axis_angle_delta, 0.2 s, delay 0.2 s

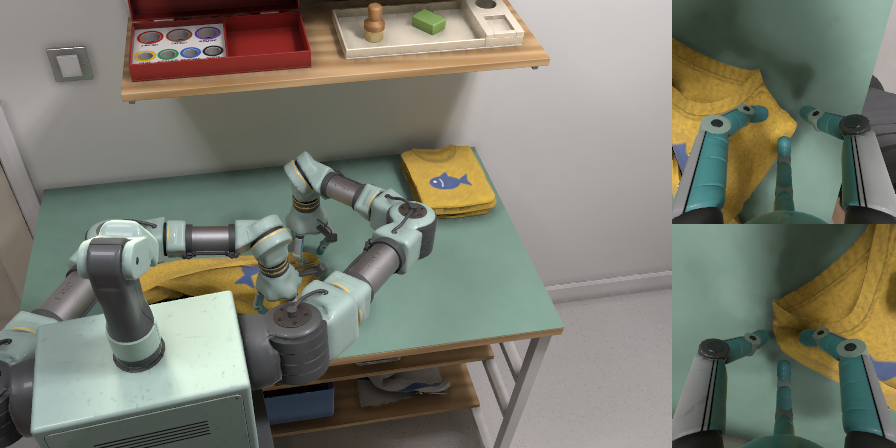R 521 -340 816, 0 0 -100, 9 100 0, 40, tips 0 -28 147, 24 14 146, -24 14 146. L 357 -257 815, -1 -12 -99, -91 -42 6, 41, tips 0 29 147, 25 -15 146, -24 -14 146. Base. Camera -563 -117 1993, 69 -19 -70, -25 -97 1

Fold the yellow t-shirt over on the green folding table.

right position: 0.2 0.3 -1.0; rotation: 0.91 0.38 0.16 0.2; gripper: 4.0; thumb: 0.0 0.1 0.0; index: 0.0 0.0 0.0; middle: 0.0 0.0 0.0
left position: 0.1 0.2 -0.9; rotation: -0.82 0.57 0.00 0.5; gripper: 4.2; thumb: 0.0 0.0 0.0; index: 0.0 0.0 0.0; middle: 0.0 0.0 0.0
